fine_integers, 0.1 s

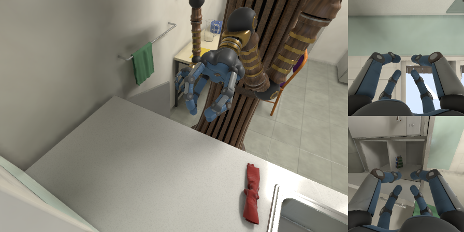R 76 -353 851, 94 12 -32, 31 -67 67, 41, tips 0 -30 179, 30 0 179, 0 31 179, -30 0 179. L 631 110 1359, 86 12 -50, -45 65 -61, 48, tips 0 34 179, 34 0 179, 0 -34 179, -33 0 179. Camera 936 250 1701, -53 -40 -75, -61 79 0
7568,-35296,85133,20563,10035,15469,4134,0,-3040,17869,3027,-6,17877,25,3054,17861,-3020,-29,17883,63113,10964,135908,-9425,18951,-3865,4777,0,3383,17916,3371,-16,17884,29,-3354,17859,-3349,10,17916

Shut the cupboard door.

5558,-37705,83799,20918,10782,15168,4179,0,-3063,17879,3063,-6,17892,25,3092,17876,-3056,-29,17898,63125,10901,135910,-9425,18957,-3862,4762,0,3378,17877,3358,-17,17887,27,-3428,17850,-3400,28,17901
